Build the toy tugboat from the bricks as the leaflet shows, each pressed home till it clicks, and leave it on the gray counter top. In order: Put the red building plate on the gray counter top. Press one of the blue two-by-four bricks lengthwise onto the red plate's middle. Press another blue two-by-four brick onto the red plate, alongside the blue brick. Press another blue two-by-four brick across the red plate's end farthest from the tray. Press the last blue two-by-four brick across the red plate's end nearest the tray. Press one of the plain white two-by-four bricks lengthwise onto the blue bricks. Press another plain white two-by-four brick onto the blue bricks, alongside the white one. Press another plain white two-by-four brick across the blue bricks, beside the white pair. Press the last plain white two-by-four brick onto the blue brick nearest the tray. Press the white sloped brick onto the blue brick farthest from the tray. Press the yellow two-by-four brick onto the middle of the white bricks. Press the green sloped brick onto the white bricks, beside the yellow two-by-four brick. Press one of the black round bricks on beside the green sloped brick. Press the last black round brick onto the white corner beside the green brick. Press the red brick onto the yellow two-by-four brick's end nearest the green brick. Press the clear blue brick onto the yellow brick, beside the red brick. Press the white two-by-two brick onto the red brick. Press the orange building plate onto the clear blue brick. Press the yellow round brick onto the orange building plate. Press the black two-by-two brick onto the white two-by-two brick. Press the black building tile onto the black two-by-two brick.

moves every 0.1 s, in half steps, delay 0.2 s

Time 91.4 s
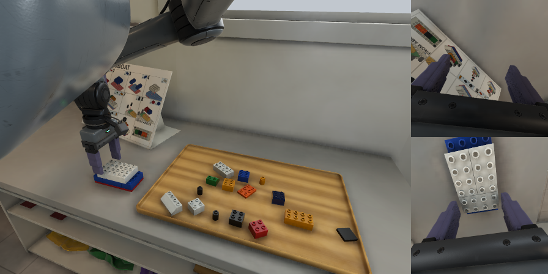C527 R430594390500600500472500404069e499495384 L401559439500600500401500489094e393528353

R600492507500468500500e595474502
R602500505498468500500e593474496
R602502507498468500500e592476490
R604502507500466500500
R602500507500466500503
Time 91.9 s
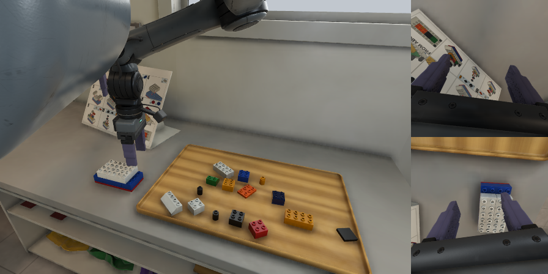C527 R456590393500600500500500400069e524488384 L401559439500600500401500489094e393528353

R604502507500468500500
R604502509500468500500
R604502509500466500500e575478465
R602502507500466500500e569478462
R598502508500468500500e566480460
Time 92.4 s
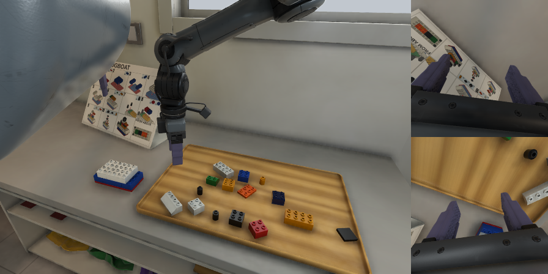C527 R488590395500600500534500406072e548482376 L401559439500600500401500489094e393528353

R594504506500470500500
R586510507500472500500
R576518506500476498500
R552526505500484498500
R526530501500492500500
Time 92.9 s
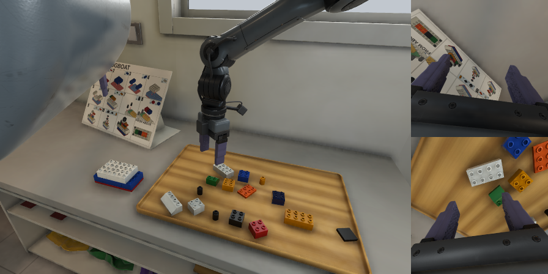C527 R512592398500600500559500419072e563479366 L401559439500600500401500489094e393528353

R510520499500496500500
R504506501
hold
hold
R498516500
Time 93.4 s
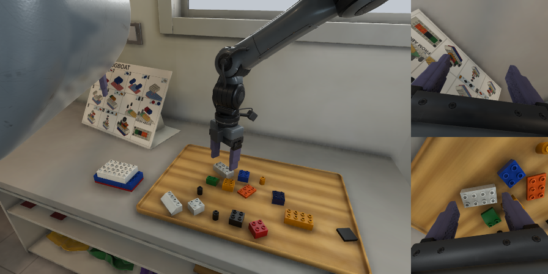C527 R516597398500600500562500422072e564481365 L401559439500600500401500489094e393528353

R498530500
R500534500
R500528502
R500516500e493504505
R500506500e495494505
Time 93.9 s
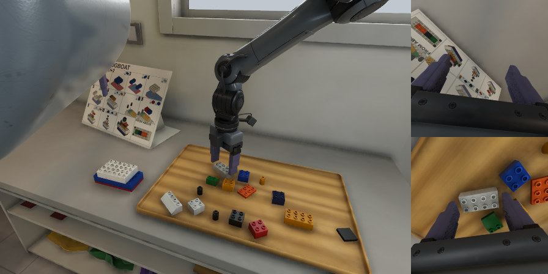C527 R516602398500600500562500422072e562485366 L401559439500600500401500489094e393528353

Re500500500
R500500500500500500477
hold
hold
hold
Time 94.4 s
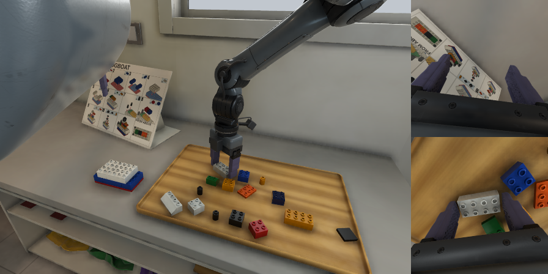C527 R516604398500600500562500422072e561485367 L401559439500600500401500489094e393528353

hold
hold
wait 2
R500478500
R494456499500502500500
R467446494500514500500
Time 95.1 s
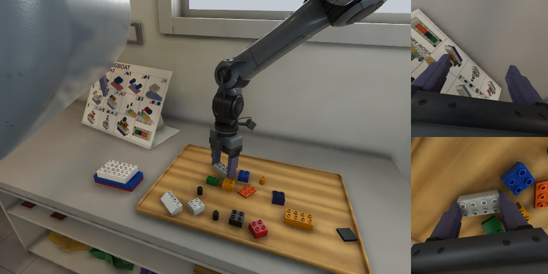C527 R516602398500600500562500422062e562484366 L401559439500600500401500489094e393528353

R437450486500528500500e482484518
R420464482500534500500e468492528
R414480481498536500500e457502535
R414490479498538500500e449514536
R414490481500538500500e445512535
